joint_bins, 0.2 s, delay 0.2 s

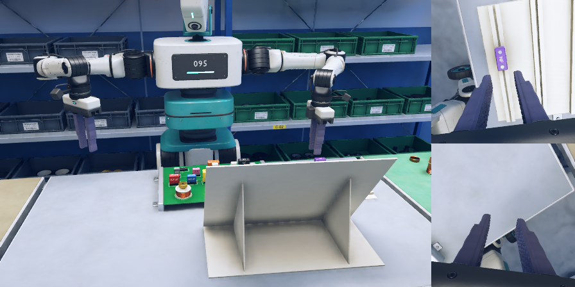R joints 80 88 -69 124 -84 99 80, 330 -390 958, 0 0 -100, -69 -73 0, 40. L joints 117 92 -119 126 -92 88 -55, 321 397 894, 0 -1 -100, 100 0 0, 35. Torso joints 341. Base. Camera 1439 -119 1423, -91 12 -40, 14 99 0

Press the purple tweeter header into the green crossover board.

128 128 128 128 128 128 128 80 126 129 127 127 126 125 126 69 128 128 128 128
